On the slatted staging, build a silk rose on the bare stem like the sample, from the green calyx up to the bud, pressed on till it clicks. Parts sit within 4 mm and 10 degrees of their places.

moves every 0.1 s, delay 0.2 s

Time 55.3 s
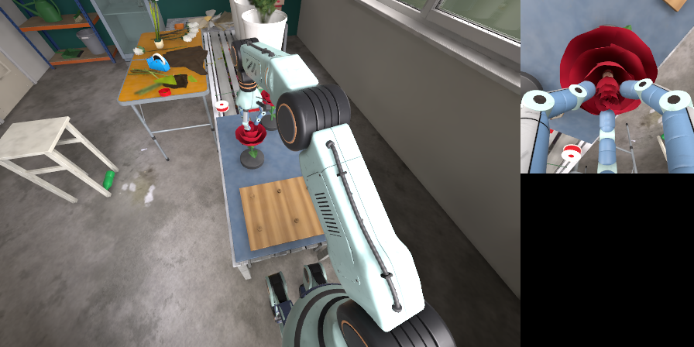C556 R491625397500600500403500475029t500477646i520512646m481511646e523556316

R500498500
R500496500
R499495500
R499495500t500503499i497498499m502499499
Rt500503499i497498499
hold
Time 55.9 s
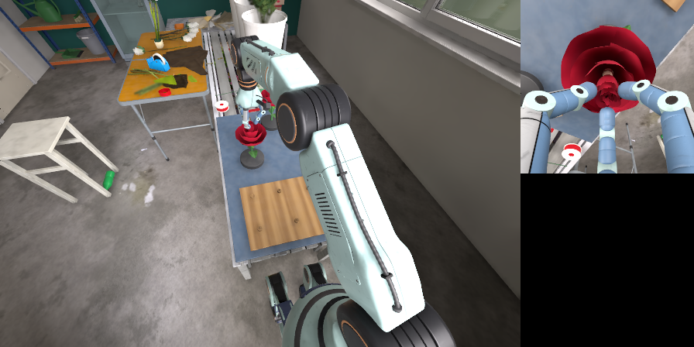C556 R491623397500600500403500475024t500479647i518511646m483510646e523556316

Rm501499500
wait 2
R500499500t500501500i499500500
R500496500t500499500i501501500m498501500
R500487500t500496500i503502500m496502500
R501477499t500494500i505503500m494504500
R506468495t500483500i514508500m485509501
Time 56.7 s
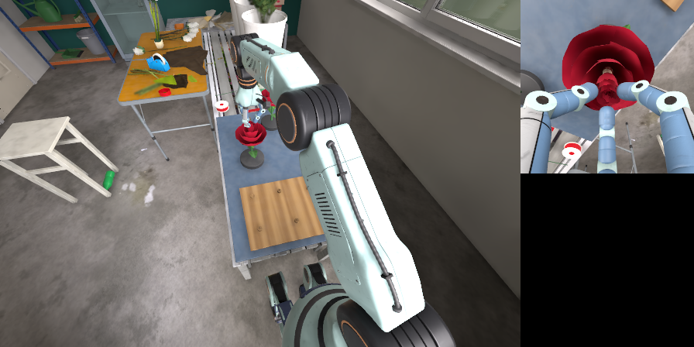C556 R491621397500600500403500475025t500479647i518511646m483509646e523555316

R513465489t500479500i518510500m481511501
R522472480m484510501
R529483473m490506500
R533488469
R531491471i502501500
